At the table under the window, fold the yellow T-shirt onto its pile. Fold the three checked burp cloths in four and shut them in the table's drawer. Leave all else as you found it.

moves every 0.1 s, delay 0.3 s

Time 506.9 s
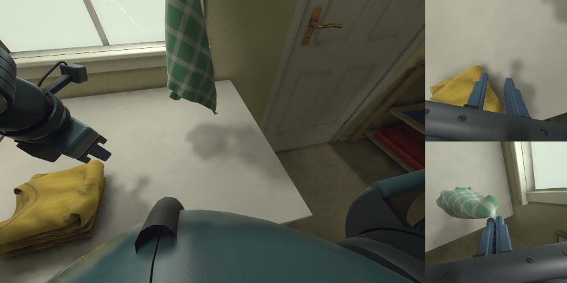C549 R488485347480587545481451585003e555485302 L438569302493594533588522458027e374538259 E486548

R501500501500494500500 L499493506501506497500
R502500501500492500500 L499490510502510495500
R503501501500490500500 L498488512502514494500
R503501502500488500500 L498487513502515494500
R503501502500488500500 L499488513502515494500
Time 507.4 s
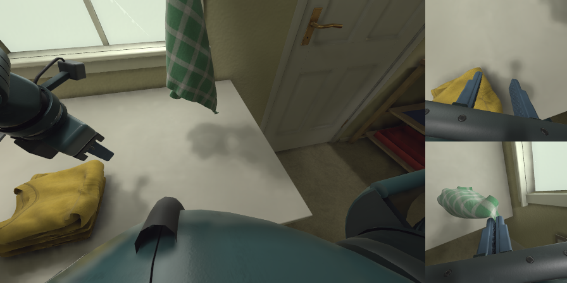C549 R488485347478587545478451584003e556485303 L438568303496594534586520454050e373538258 E486548

R503500501500488500500 L500488513502515494500
R502500501500488500500 L500489512502515494500
R502500501500488500500 L500489512502514494500
R502501501500488500500 L500491512502514494500
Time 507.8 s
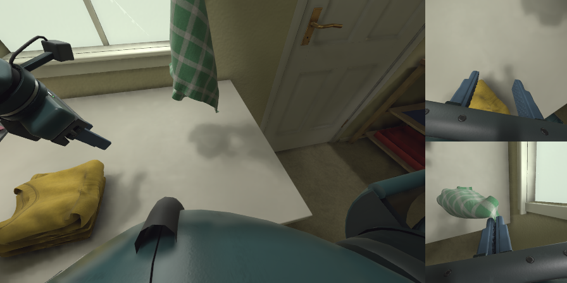C549 R490485348471587540465451580003e559487304 L437563308512593536576515437055e370539253 E486548

R503501501500488500500 L501492511502515494500
R503500501500488500500 L501493510502515494500
R502500501500488500500 L502494510502515494500
R502500501500489500500 L502496510502514494500
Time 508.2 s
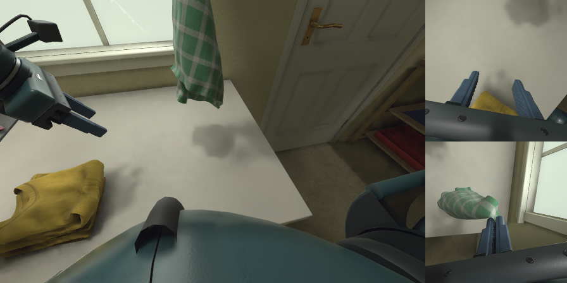C549 R491485348464587535451451572003e561489306 L437558313527590534562510422055e370541251 E486548

R502500501500489500500 L503497510503512492500
R503501501500489500500 L503498509502510489500
R502501501500490500500 L504498509502508487500
R502500501500491500500 L506498510502507486500
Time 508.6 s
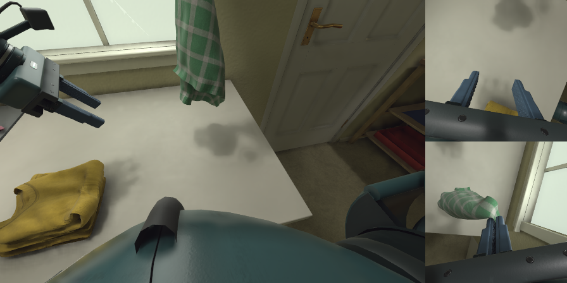C549 R492485349459587528439451562003e562491307 L438556318542586528544508411055e370543252 E486548

R502500500500491500500 L507498511502507486500
R502500500500490500500 L508497511502508486500
R502501501500491500500 L509497510501507486500e504510505
R502501501500491500500 L509497510501507486500e505510506
